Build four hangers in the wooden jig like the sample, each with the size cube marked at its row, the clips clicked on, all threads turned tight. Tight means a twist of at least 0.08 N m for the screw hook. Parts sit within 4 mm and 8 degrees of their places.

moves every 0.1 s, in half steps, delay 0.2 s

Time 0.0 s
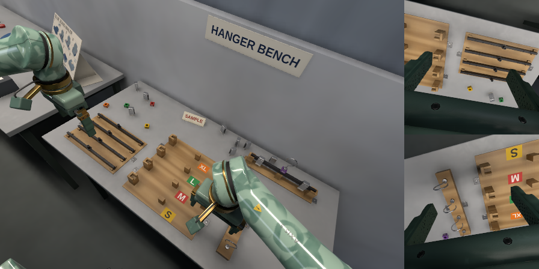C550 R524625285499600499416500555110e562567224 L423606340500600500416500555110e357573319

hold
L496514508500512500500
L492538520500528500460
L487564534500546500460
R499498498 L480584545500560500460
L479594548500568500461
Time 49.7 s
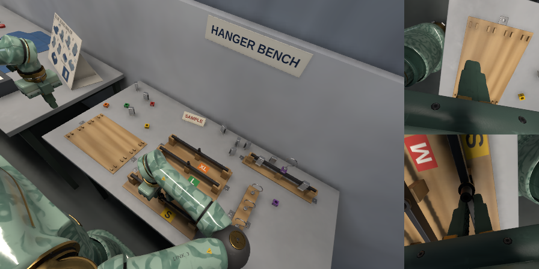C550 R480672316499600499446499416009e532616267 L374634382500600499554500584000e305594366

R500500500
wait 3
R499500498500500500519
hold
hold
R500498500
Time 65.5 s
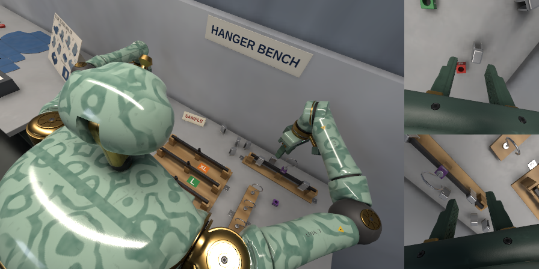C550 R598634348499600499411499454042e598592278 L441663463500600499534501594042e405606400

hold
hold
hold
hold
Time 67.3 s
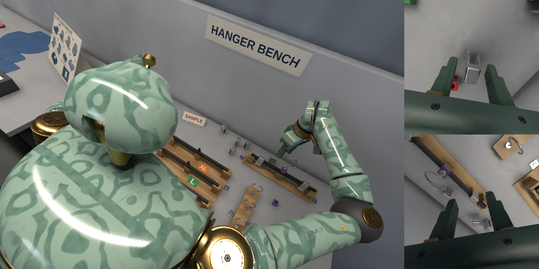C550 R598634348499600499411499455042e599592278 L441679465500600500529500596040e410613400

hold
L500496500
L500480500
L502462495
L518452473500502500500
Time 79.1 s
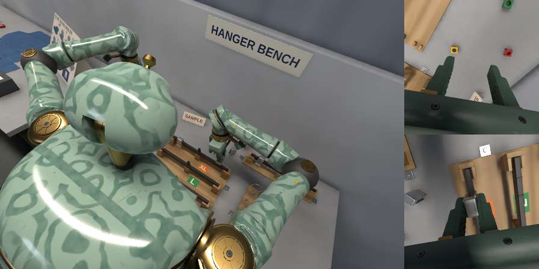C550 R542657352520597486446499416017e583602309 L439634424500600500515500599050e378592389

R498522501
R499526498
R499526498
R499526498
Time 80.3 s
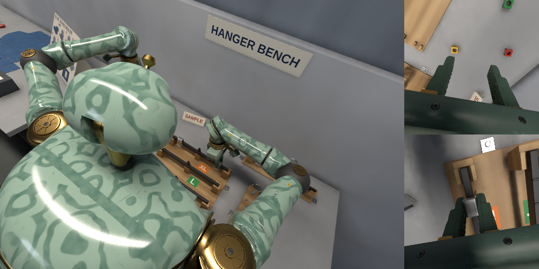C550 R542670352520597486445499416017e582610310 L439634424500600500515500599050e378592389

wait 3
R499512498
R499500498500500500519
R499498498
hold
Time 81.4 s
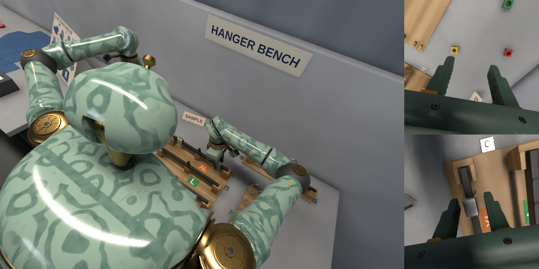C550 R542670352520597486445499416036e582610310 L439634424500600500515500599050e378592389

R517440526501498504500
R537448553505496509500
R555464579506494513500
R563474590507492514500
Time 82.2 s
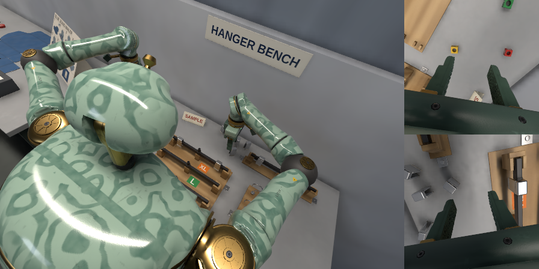C550 R558655375508599493451498413048e579600314 L439634424500600500515500599050e378592389

R547514568509494508500
R531522547506496504500
R514518523
hold
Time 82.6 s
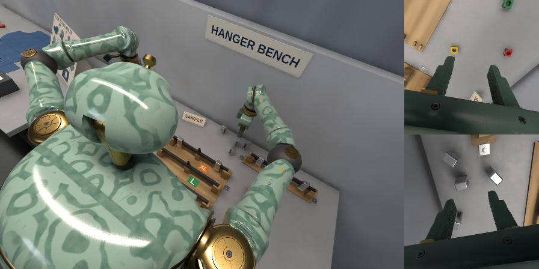C550 R570657392500600498455498411048e570601322 L440634424500600500515500599050e378592389

hold
R500500500502500499500
R500500500
R499504498
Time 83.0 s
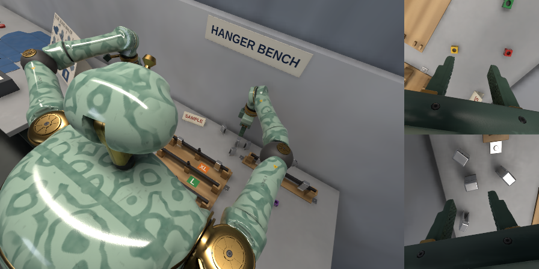C550 R571658394499600499456499410048e569602322 L440634424500600500515500599050e378592389

R499522498500498500500
R499544498
R500556500
R500554500
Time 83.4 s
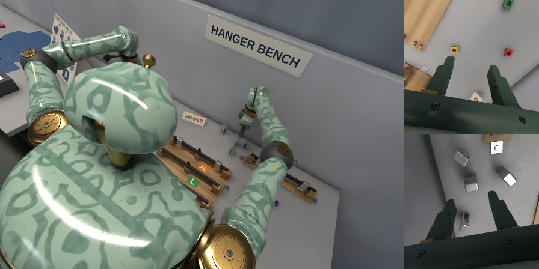C550 R571662394499600499456499410048e569605322 L439634424500600500515500599050e378592389

R499544498
R499532498502500499500
R500516500
hold
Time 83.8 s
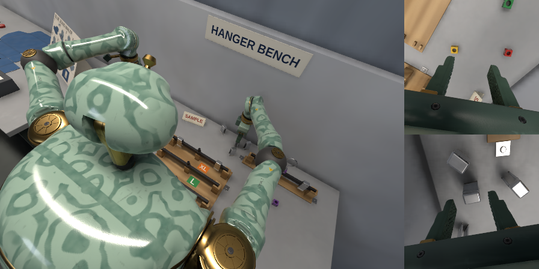C550 R571672394499600499456499410048e568610322 L439634424500600500515500599050e378592389

hold
R497498499
R499498498500500500460
R499498498500500500460
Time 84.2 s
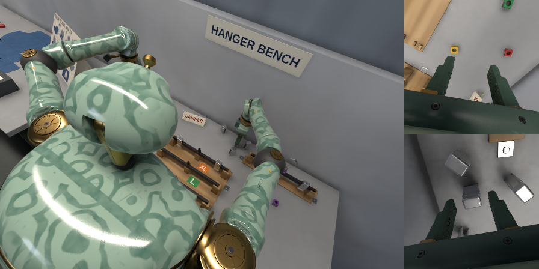C550 R571674394500600500457500410048e568611322 L439634424500600500515500599050e378592389

R499498498500500500460
R500500500500500500490
R500496500500500500490
R499480498500500500490
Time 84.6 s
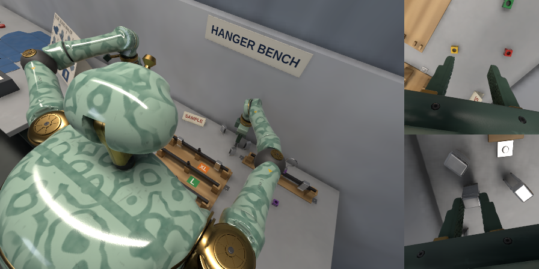C550 R571674394500600500457500410025e568611322 L439634424500600500515500599050e378592389

R499460496500498500500
R490438482500490500500
R476424466500478500500
R461428442498460501500
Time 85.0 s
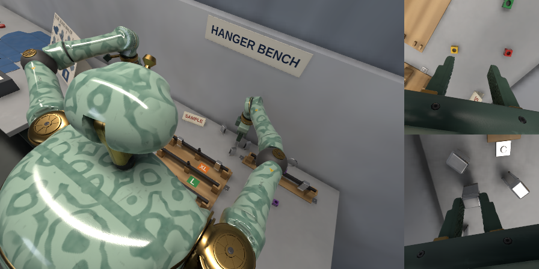C550 R571668393500600500458500409025e571606321 L440634424500600500515500599050e378592389

R445440420498444501500
R436456406498436501500
R434466400496432501500
R431476399496430501500e536490452
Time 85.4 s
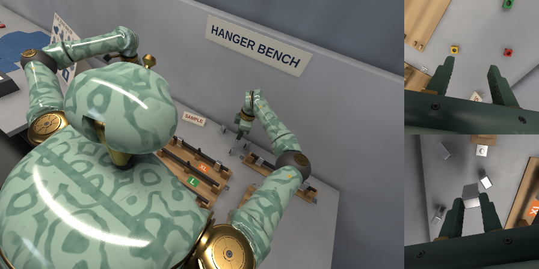C550 R561654380500600501489501401025e583599309 L440634424500600500515500599050e378592389

R431484399497430503500
R431490399499430503500
R429494398498430501500
R432502401498432501500
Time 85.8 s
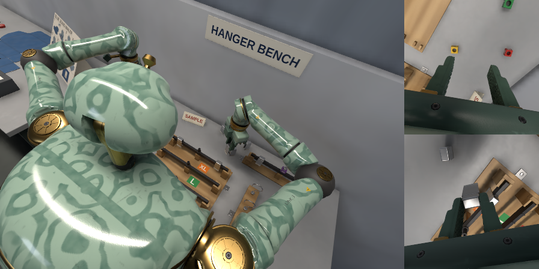C550 R547649359500600500540500408025e590597300 L439634424500600500515500599050e378592389

R438508411498438501500
R451516430496452501500
R466522450496466501500
R483518474498482501500
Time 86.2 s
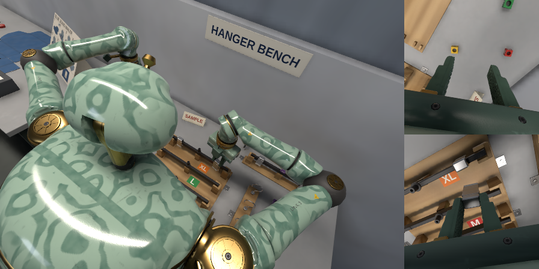C550 R533650339500600500577500436025e591596297 L439634424500600500515500599050e378592389

R495508491
hold
hold
R498500501
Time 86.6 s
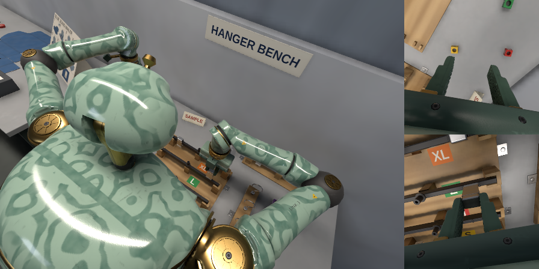C550 R530653334500600499584499446025e591598297 L440634424500600500515500599050e378592389

hold
hold
R499504498503500501500
R499512498
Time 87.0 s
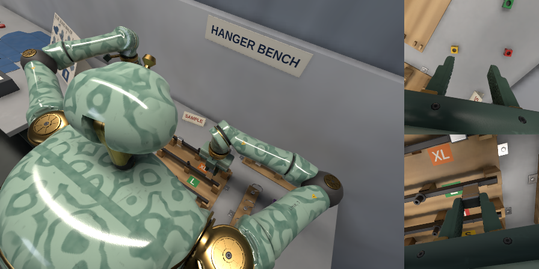C550 R530653334500600499584499446025e591598298 L439634424500600500515500599050e378592389

R501518497501500502500
R502522499
R500524500
R499526498
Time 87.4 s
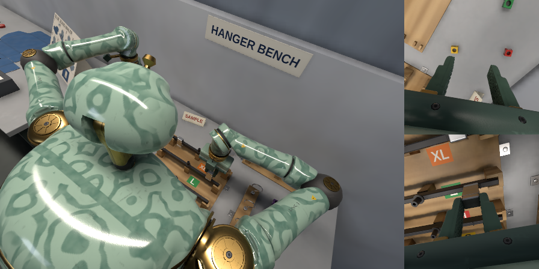C550 R530657334499600500584501446025e592601297 L440634424500600500515500599050e378592389

R500526500502500499500
R500526500
R499526498
R499524498
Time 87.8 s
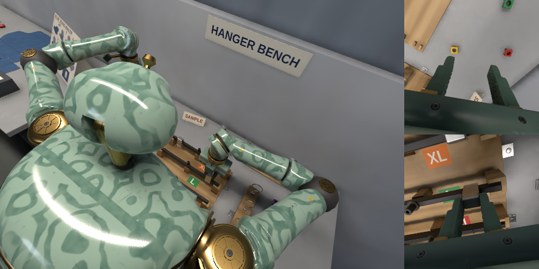C550 R530663334499600500584501446025e592604297 L439634424500600500515500599050e378592389

R500522500
R500520500
R500522500
R500526500
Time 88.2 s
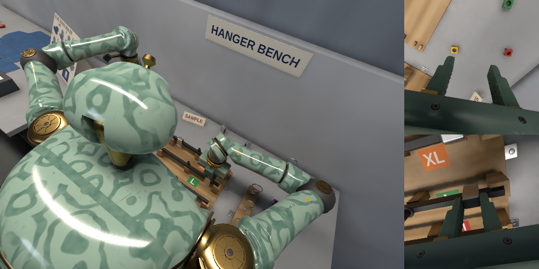C550 R530666334499600501584501446025e592606296 L439634424500600500515500599050e378592389

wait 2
R499522498
hold
R500520500
R499510498
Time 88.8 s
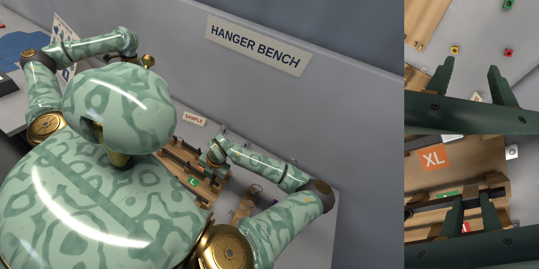C550 R530667334499600501584501446025e592606296 L439634424500600500515500599050e378592389

R499500498500500500519
R499498498
R500496500
hold
R500492500
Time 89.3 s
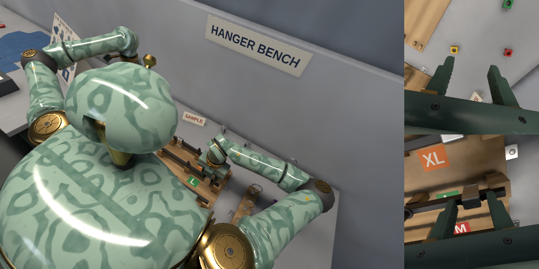C550 R530667334499600501584501446044e592606297 L439634424500600500515500599050e378592389

R500470500
R503446503500504500500
R522446528500518500500
R544460559498534501500
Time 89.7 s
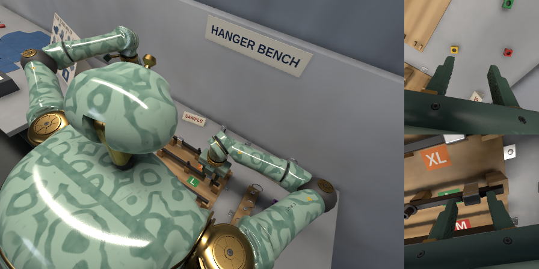C550 R530660335499600501583501445044e592603297 L439634424500600500515500599050e378592389

R562480582498546501500
R571494596500554500500
R575504601500556500500
R577510600500556500500
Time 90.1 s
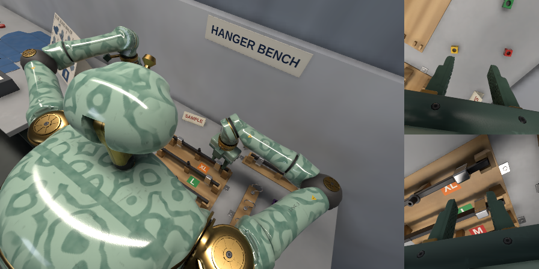C550 R543655351499600500562501421044e591600298 L440634424500600500515500599050e378592389

R573518595501556497500
R566524587501552497500
R551530569501538497500
R535530547502526499500
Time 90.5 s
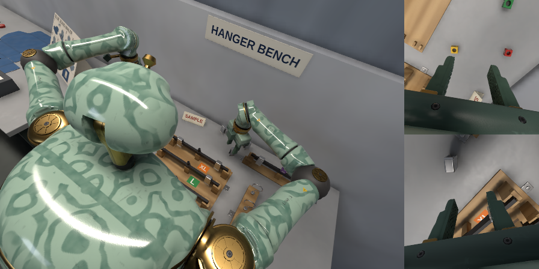C550 R558659372499600499525499403044e586602306 L440634424500600500515500599050e378592389

R518522521502514499500
R504508507
hold
hold
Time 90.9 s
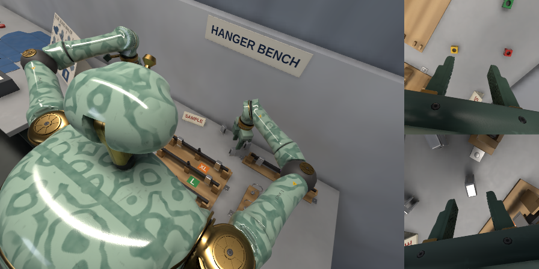C550 R563663378499600499513499401044e583605309 L440634424500600500515500599050e378592389

R499524498
R499546498499498498500
R499556498
R500554500
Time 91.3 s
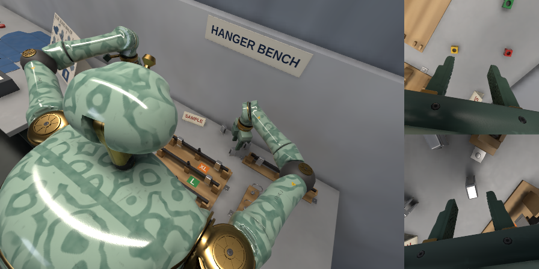C550 R563668378499600499514499401044e582607309 L440634424500600500515500599050e378592389

R499546498
R499532498
R500516500
hold
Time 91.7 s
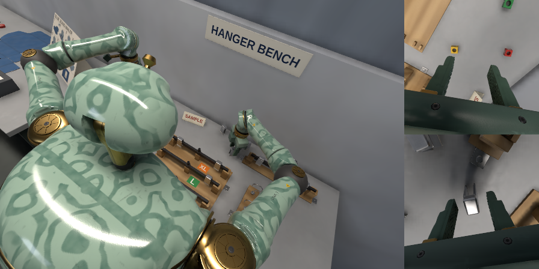C550 R563678378500600499514499401044e581613310 L440634424500600500515500599050e378592389

hold
hold
R499498498500500500460
R499498498500500500460
R499498498500500500460
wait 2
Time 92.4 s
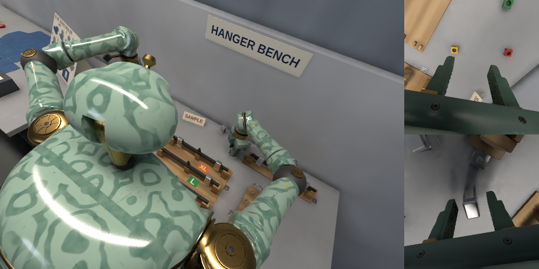C550 R563678378500600499514499401044e581613310 L439634424500600500515500599050e378592389

R500500500500500500474
hold
hold
R499490498
R499470498
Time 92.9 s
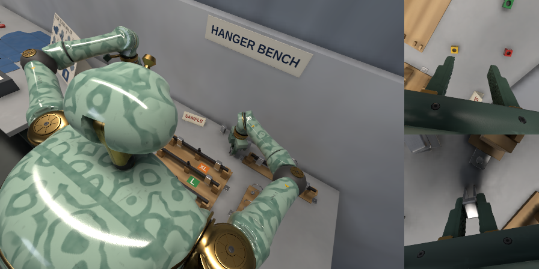C550 R563678378500600499514499401017e581613310 L439634424500600500515500599050e378592389

R485452505503506501500
R455440518500518500500
R422438520500528500500
R398446516500534500500
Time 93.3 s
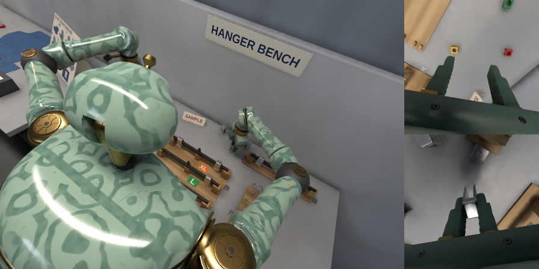C550 R559670380499600500508500400017e580609312 L440634424500600500515500599050e378592389

R383458504500536500500
R377466494500536500500
R377474481500534500500
R378478470501530502500
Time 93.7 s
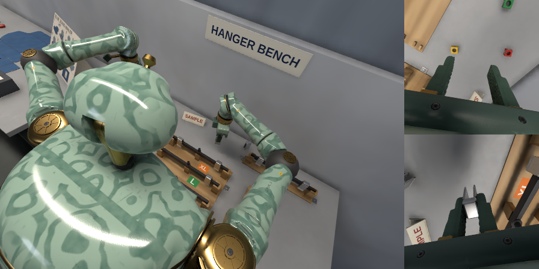C550 R535660381500600500482500402017e572606320 L440634424500600500515500599050e378592389

R378482459501528502500
R381486454498528501500
R384492451498526501500
R389496449499524503500
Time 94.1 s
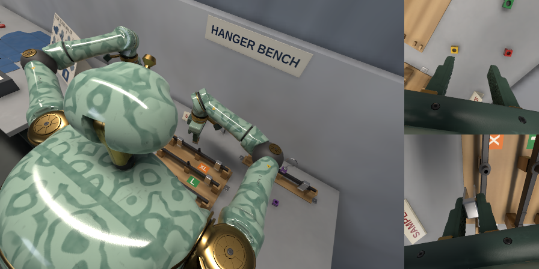C550 R508656374500600500460500408017e562607327 L440634424500600500515500599050e378592389

R408504453501520502500e450528519
R429510461500514500500
R455512475500508500500
R482508489500504500500
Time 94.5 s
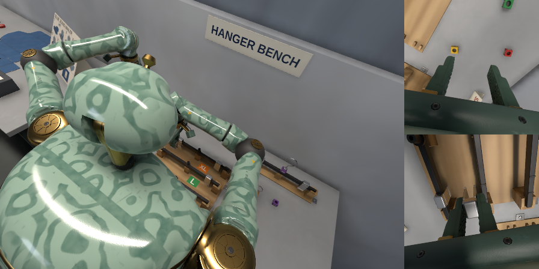C550 R488656364500600499447500415017e551611331 L439634424500600500515500599050e378592389

R497506497
hold
hold
hold
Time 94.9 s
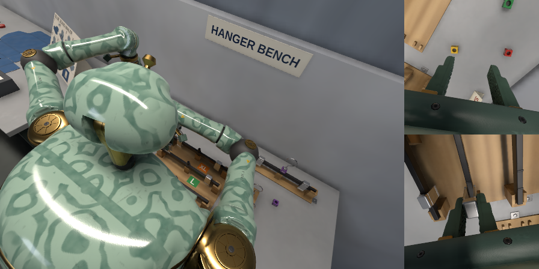C550 R486658363500600499446500416017e549613332 L439634424500600500515500599050e378592389

R500504500
R501510502501500502500
R500516500
R500522500
R499526498
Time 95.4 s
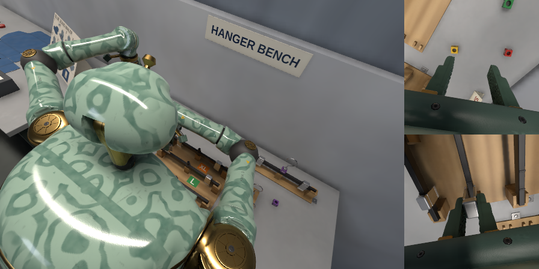C550 R486660363499600500446499416017e550614331 L439634424500600500515500599050e378592389

R500526500
R500526500
R499526498
R499524498
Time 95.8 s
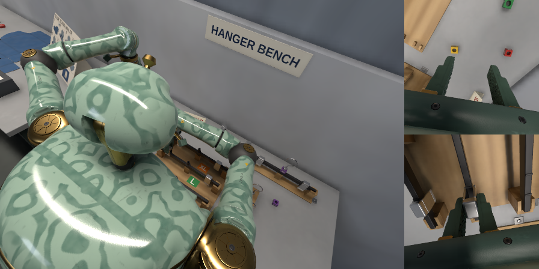C550 R486666363499600499446499416017e549618330 L439634424500600500515500599050e378592389

R500524500
R500522500
R502520499
R502520499
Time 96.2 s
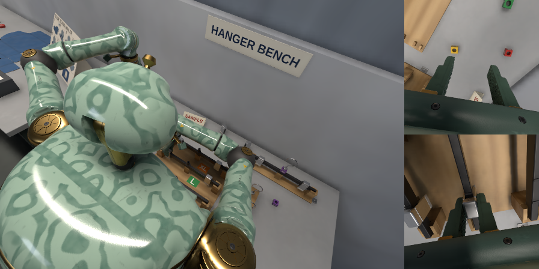C550 R486671363499600500446499416017e549621329 L439634424500600500515500599050e378592389

R502524499
hold
hold
R500510500
R499500498500500500519
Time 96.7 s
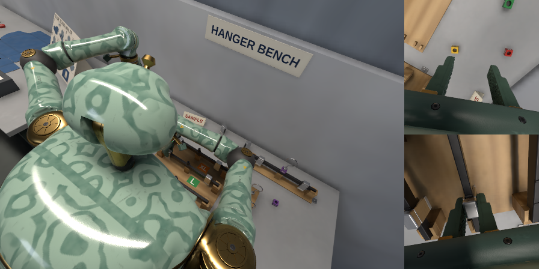C550 R486671363499600500446499416017e549621329 L439634424500600500515500599050e378592389

R499498498
hold
R499496498
R500492500 L499500503500496500500
